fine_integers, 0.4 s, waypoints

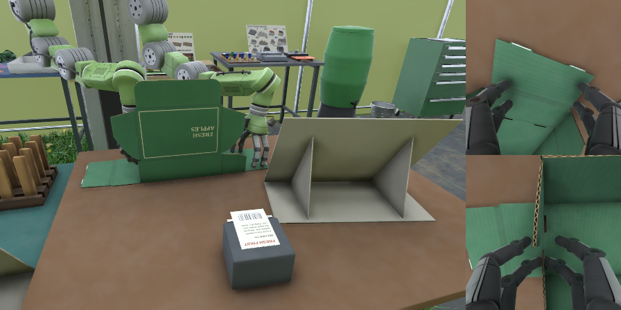R 482 170 42, -4 -1 -100, -11 99 0, 37, tips 19 -26 146, 18 26 147, -18 7 143, -18 -8 143. L 455 522 20, 9 -20 -98, 90 43 -1, 107, tips 19 62 146, 18 -61 146, -18 -61 147, -18 60 147. Base. Camera 1344 322 486, -88 15 -45, 15 99 3
48162,17011,4207,1739,-30942,54,3658,1874,-2621,14636,1842,2637,14662,-1842,706,14286,-1842,-790,14307,45537,52231,2044,15706,25024,-1790,10658,1855,6195,14604,1842,-6063,14610,-1842,-6076,14667,-1842,6045,14697,0,0,0

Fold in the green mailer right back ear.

48239,17200,3934,1734,-30847,47,3618,1870,-2660,14726,1842,2650,14621,-1842,165,14037,-1842,-179,14054,45415,51774,253,15561,24804,-1915,9137,1841,6262,14700,1842,-5033,14875,-1842,-6117,14637,-1842,6112,14616,-2,-3,0
